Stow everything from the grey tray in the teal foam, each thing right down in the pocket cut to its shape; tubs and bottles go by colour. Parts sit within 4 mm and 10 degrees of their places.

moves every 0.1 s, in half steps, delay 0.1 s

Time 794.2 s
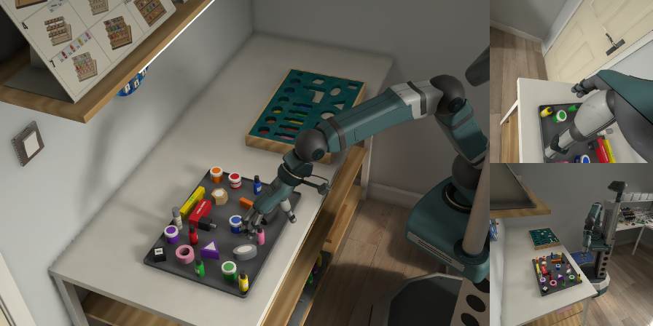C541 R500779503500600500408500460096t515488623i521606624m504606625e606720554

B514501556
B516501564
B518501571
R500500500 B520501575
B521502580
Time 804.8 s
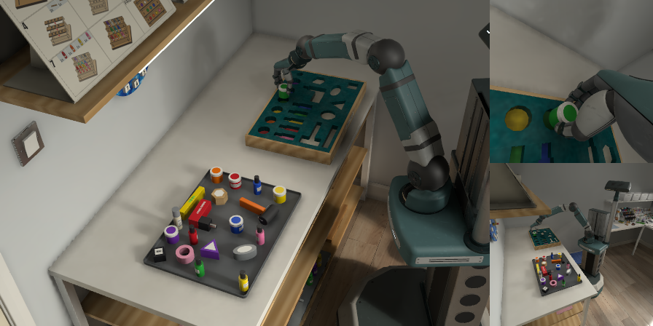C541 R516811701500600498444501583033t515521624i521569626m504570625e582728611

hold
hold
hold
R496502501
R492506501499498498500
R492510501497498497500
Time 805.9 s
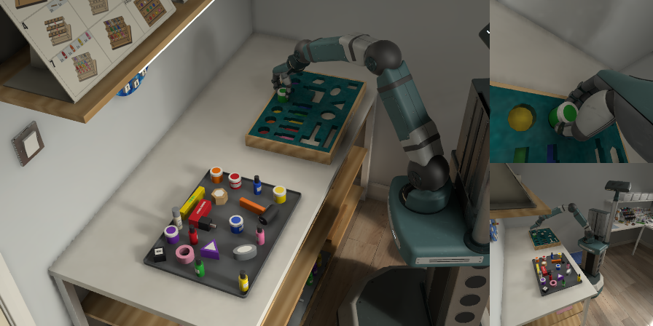C541 R515815701501600497443503582033t515521624i521569626m504570625e581729613

R500510500
R500510500
R500510500
R500512500
R500510500t501507499i500495499m500498500
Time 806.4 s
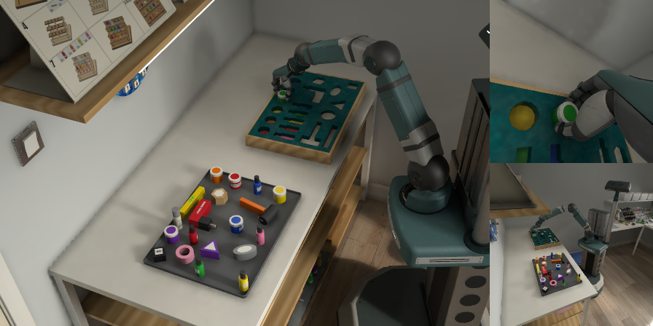C541 R514818701501600497443503582033t515521624i521569626m504570625e580730614

R502504499t500501500i500499500m500499500
R502498499t500498500i500502500m500502500
R500496500t500496500i500504500m500504500
Rt500493500i500510500m500508500
Rm500507500
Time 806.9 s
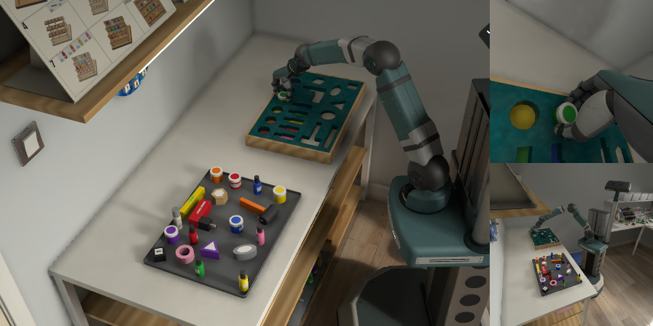C541 R515818701501600497443503582042t515517624i521574626m504574625e580730614

Rt500497500i500505500
hold
R499494498t500501500
R499480498
R498464490500498500500t500498500i500502500m500503500
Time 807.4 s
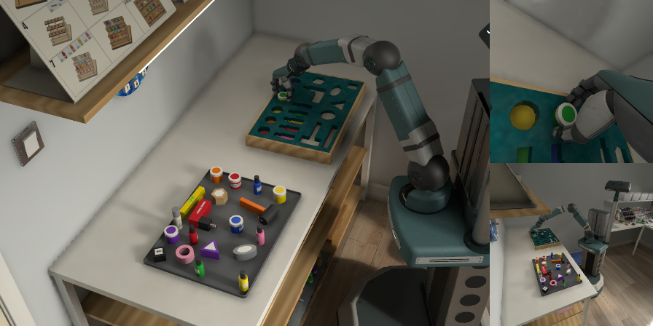C541 R514817701501600497443503582050t515514624i521579626m504579625e580730614

R493452470502496499500
R486454443500492500500
R476468417500488500500
R470484400500484500500
R469494392500482500500
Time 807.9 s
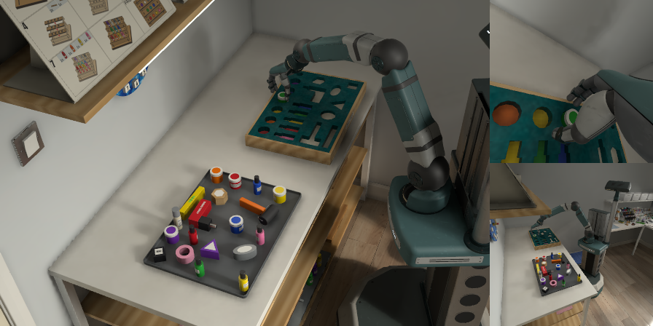C541 R511808688501600498438502578054t515512624i521581626m504582625e583724606

R468498390500482500500
R468500390500480500500
R468500390500480500500
R466500389500480500500
R466500389498480501500
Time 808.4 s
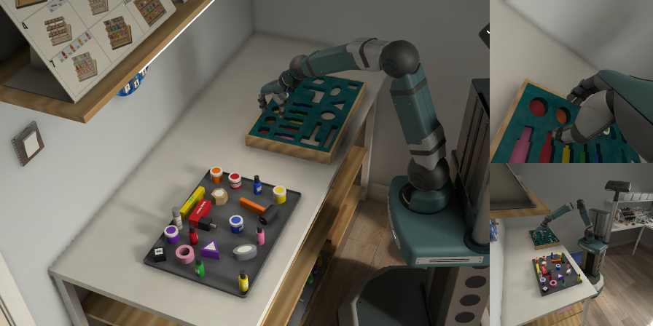C541 R503807658501600499424501565054t515512624i521581626m504582625e588717590

R466500389500478500500
R468500388500476500500
R467500386500476500500
R465500387498478501500
R465500387498476501500
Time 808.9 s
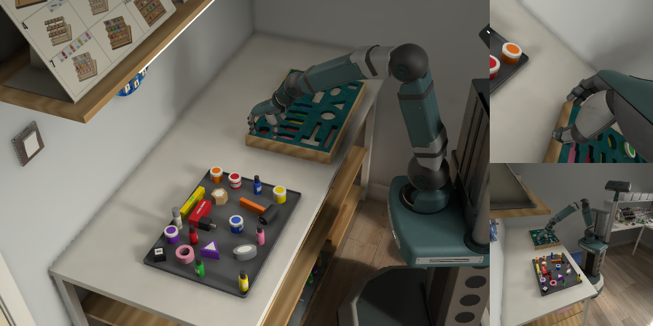C541 R495807630501600500412501548054t515512624i521581626m504582625e591714581

R467500386500476500500
R467500386500476500500
R467500386498476501500
R467500386500474500500
R467500386500474500500
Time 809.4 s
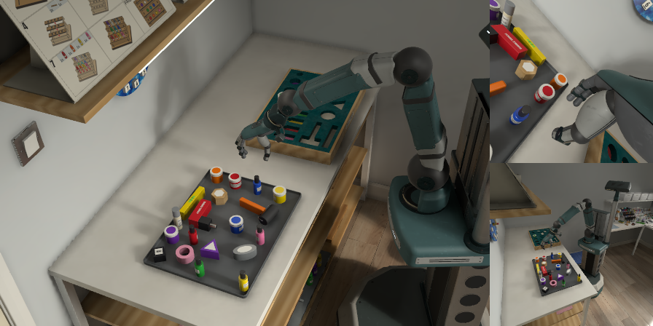C541 R487807602501600500404501527054t515512624i521581626m504582625e591714576

R466500385498474501500
R466500385498476501500
R469500386498476501500
R470502388498476501500
R470506388498476501500
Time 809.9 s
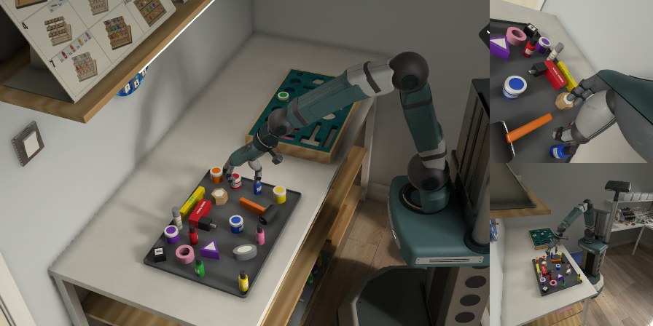C541 R480807575500600500400500506054t515512624i521581626m504582625e587715572

R471516396498478501500
R477530413499482503500
R483542436498488501500
R491542463498494501500
R496534484
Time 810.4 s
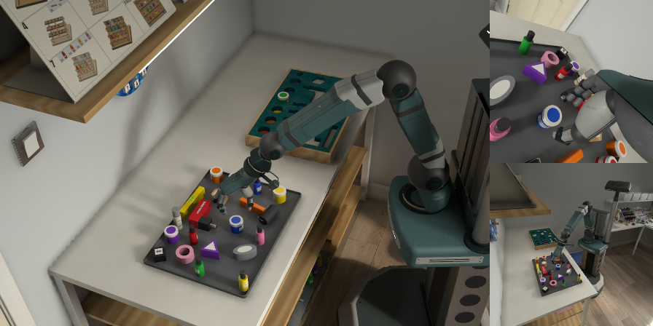C541 R474815556500600500400500492054t515512624i521581626m504582625e578718568

hold
hold
R500500500
hold
R500506500t500502500i500499500
R500518500t501506500i500496500m500498500
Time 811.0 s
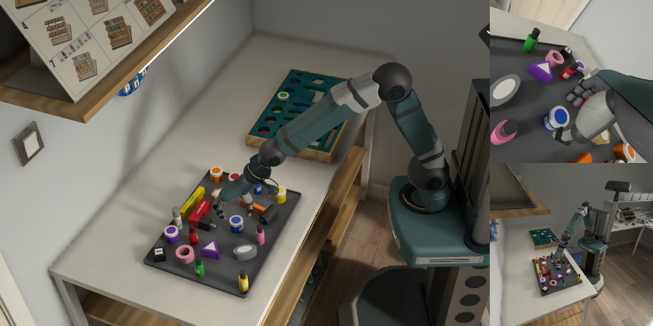C541 R474818555500600500400500492054t515513624i521581626m504582625e577718567

R502530499t500505500i500495500m500495500
R500532500t500505500i500495500
R500526500t500504500i500494500m500495500
R500516500t500504500i500494500m500495500
Rt500504500i500494500m500495500
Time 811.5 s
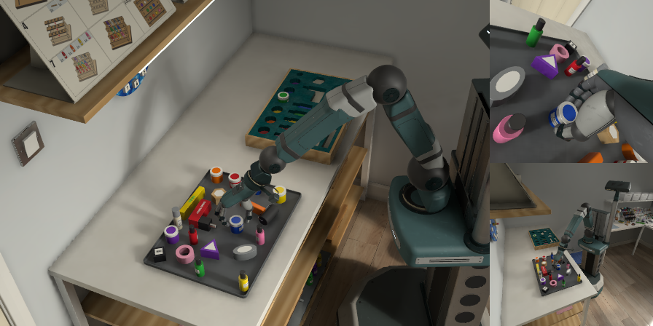C541 R474824555500600500400500492039t515520625i521573626m504575625e574720567

Rt500504500i500493500m500495500
R500498500t500499500i500498500m500495500
Rm500495500
Rm500495500
Rt500506499i500495499m500501500
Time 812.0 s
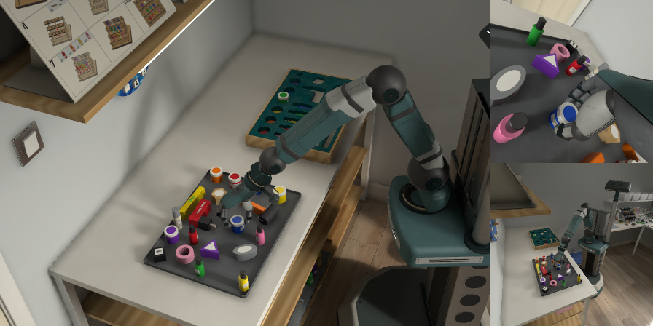C541 R474824555500600500400500492036t515518625i521570626m504568626e574720567

Rt500511498i500492498m500500499
R500494500
R500478500m500498499
R502456506i499494499
R506432521500504500500t501508499
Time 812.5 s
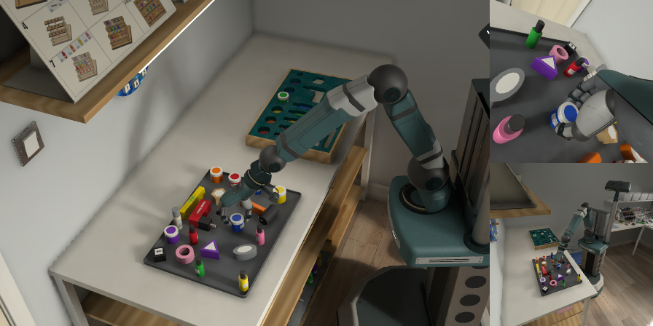C541 R474822555500600500400500492033t515521624i522568626m504569625e575719567

R512424545500508500500
R522432573500514500500
R526448595499520498500
R531466608499524498500t501510498i500492498
R531478614500524500500t501511498m500497499
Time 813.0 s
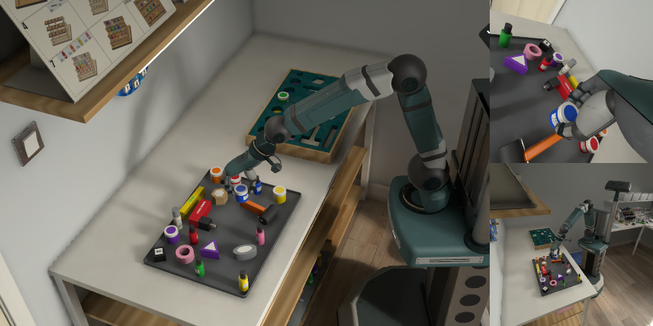C541 R479805571500600500400500504033t515521624i521569626m504569625e586715570

R532488618500526500500i499491498
R533494620500526500500
R534496622502526499500
R533496620502526499500
R533498620500528500500
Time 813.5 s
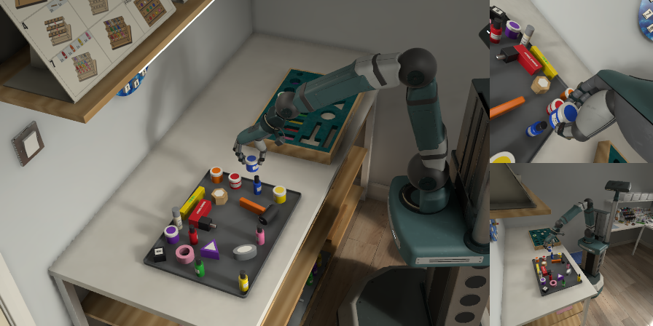C541 R488802603500600500404500529032t515521624i521568626m504569625e594713575

R534498622500528500500
R536498621502526499500
R536496623502526499500
R534496622500526500500
R536498621500526500500
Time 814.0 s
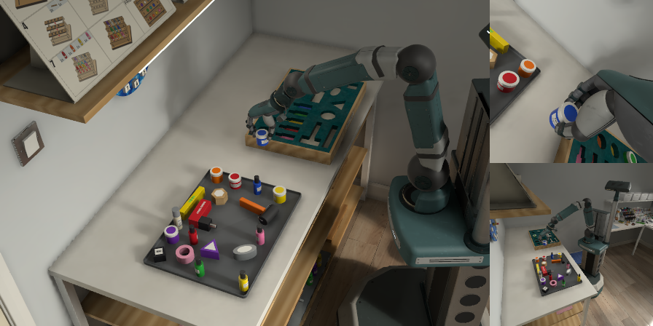C541 R496801632500600499414500551032t515521624i521568626m504569625e593714580

R536498621502524499500
R536498621502524499500
R536498621500524500500
R536498621500524500500
R537498619502522499500
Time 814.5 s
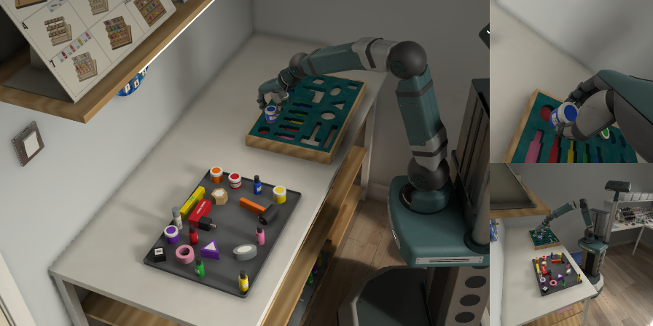C541 R504801658500600499425500566032t515521624i521568626m504569625e590716587

R537498619502520499500
R537498619502520499500
R535498619500520500500
R534498617501518502500
R535500615503518501500
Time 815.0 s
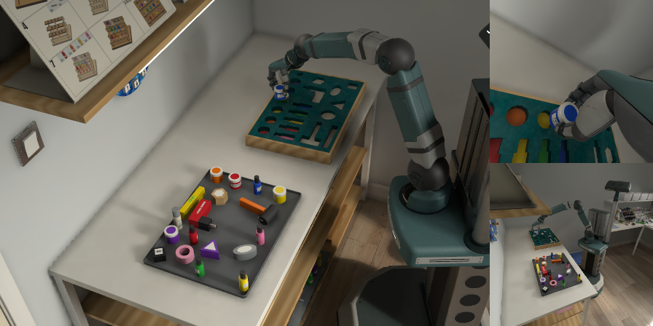C541 R513800691500600499440501580032t515521624i521568626m504569625e585722603

R536508610503516501500
R533520601502514499500
R526538584500510500500
R518548562500508500500
R512548532
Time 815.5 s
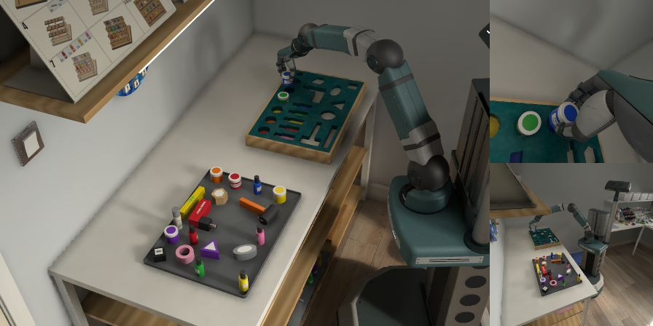C541 R519807714500600499449501586032t515521624i521568626m504569625e582732618

R504536511503502501500
R503518501
hold
hold
R500500500
R500502500
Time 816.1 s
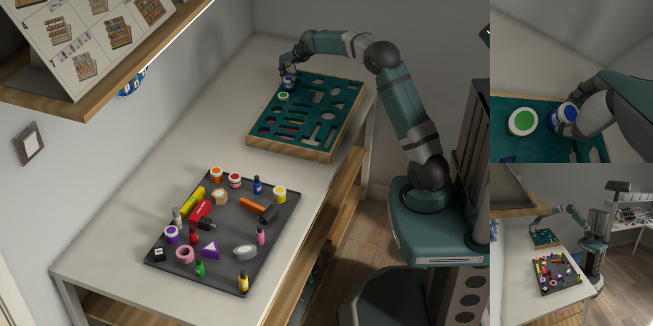C541 R520811715499600500450500587032t515521624i521568626m504569625e582734620

R502506499501502502500
R503508497501502504500
R503510497501502504500
R502510499
R500512500500500500500
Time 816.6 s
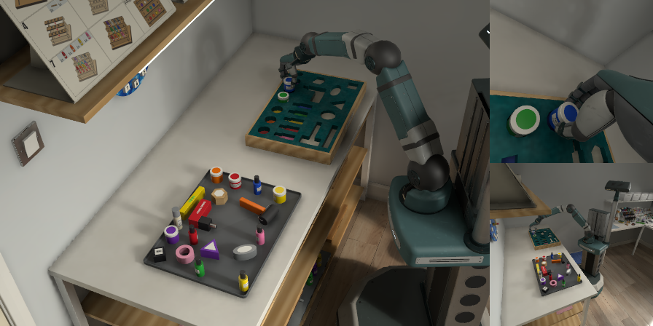C541 R521813715497600501451498587032t515521624i521568626m504569625e582733619

R500512500
R500510500
R500510500
R500510500
R500512500
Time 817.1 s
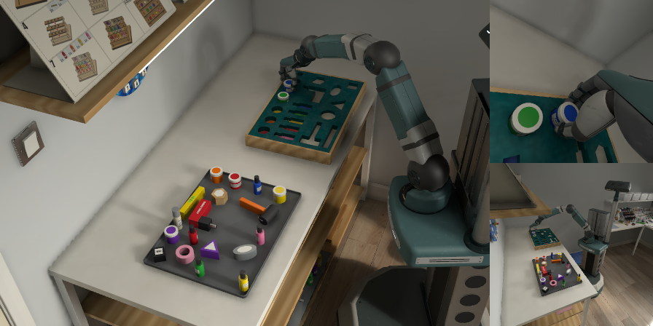C541 R521816715497600501451498587032t515521624i521568626m504569625e581734620

R500512500
R502510499
R500506500t500505499i500496499m500499500
R500500500t500499500i500501500m500501500
Rt500498500i500503500m500503500
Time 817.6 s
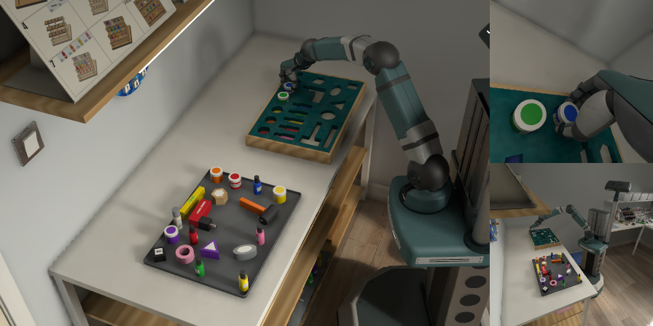C541 R521819715497600501451498587033t515521624i521569626m504569625e581735621

Rt500496500i500504500m500505500
Rt500492500i500511500m500508500
Rt500493500i500509499
Rt500498500i500505499
Ri500501500m501502500
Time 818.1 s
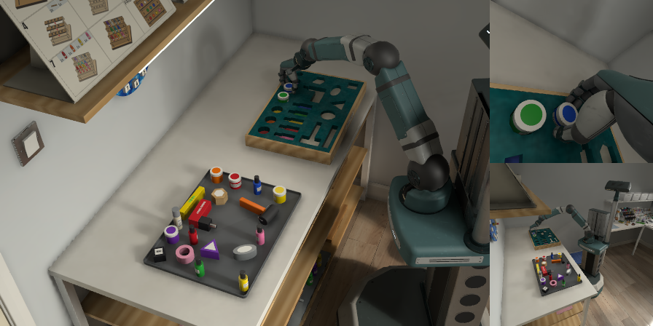C541 R521818715497600501451498587050t515513624i521579625m504578625e581734621

R499488498
R499472498t501500500i500501500m500502500
R492458484500498500500t500498500i500502500m500503500
R480452463500494500500
R464458436500488500500t500498500
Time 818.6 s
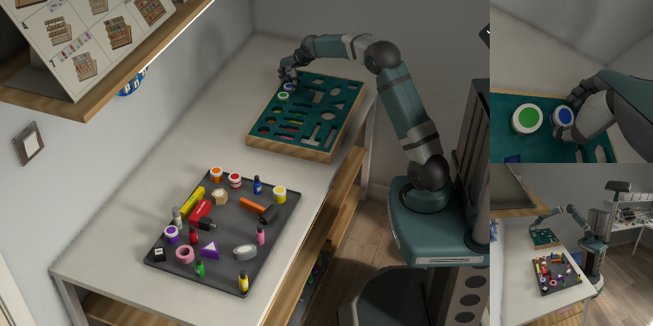C541 R519812713497600501450498587052t515513624i521581625m504581625e582731617

R452474415500484500500
R445488401499482498500
R443496397499482498500
R441498398500480500500
R441500398500480500500
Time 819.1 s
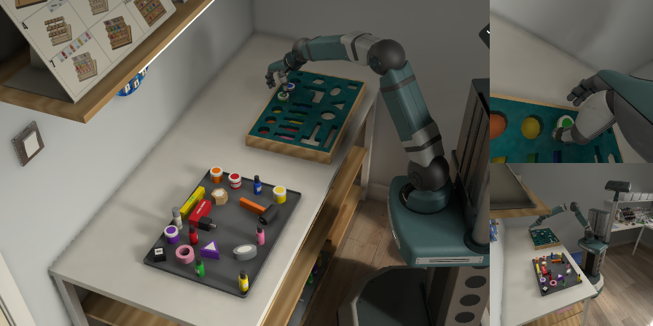C541 R507808691498600501438498578054t515512624i521581625m504582625e582724605

R441500396497480499500
R441498396497480499500
R441498396500478500500
R441498396500478500500
R441500396499478498500
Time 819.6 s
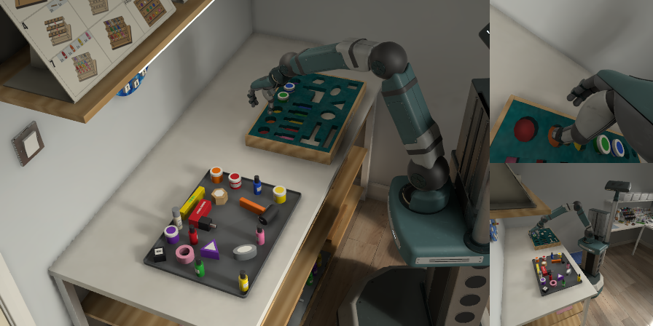C541 R493807665498600501424498565054t515512624i521581625m504582625e580721595

R441500396497478499500
R441498396500478500500
R441498396500478500500
R441500396500478500500
R442500393498478501500
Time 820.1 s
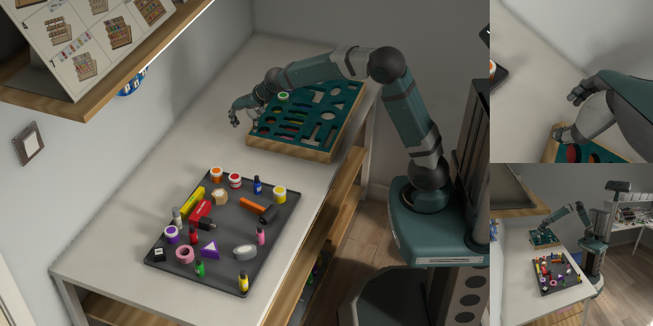C541 R478807639499600500413499549054t515512624i521581625m504582625e577720588

R442498393500478500500
R443498395500478500500
R443500395500478500500
R442500393500478500500
R443500395500480500500
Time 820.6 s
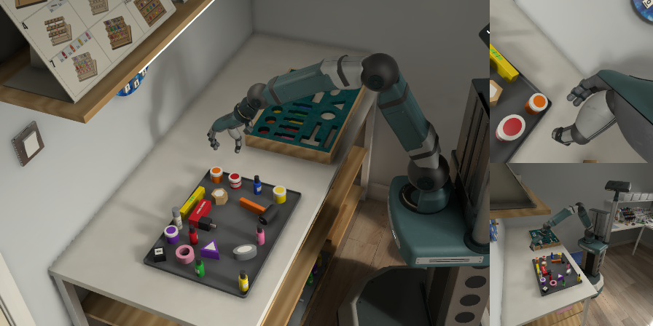C541 R464807613499600500405499530054t515512624i521581625m504582625e570722582

R443498395500480500500
R443498395500480500500
R443498395500480500500
R445500395500482500500
R445500395500482500500
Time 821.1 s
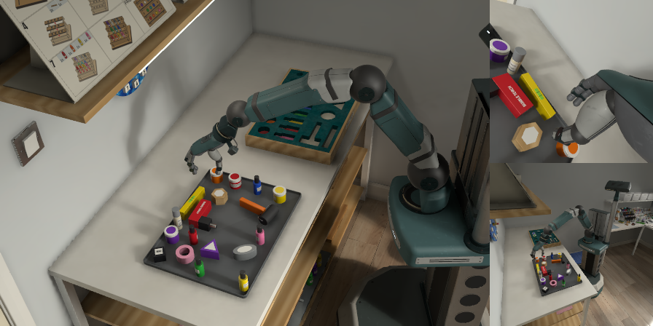C541 R449806587500600500401500512054t515512624i521581625m504582625e561728576

R445498395500482500500
R443500395500482500500
R445504396498484501500
R447510400498484501500
R453522413501486502500
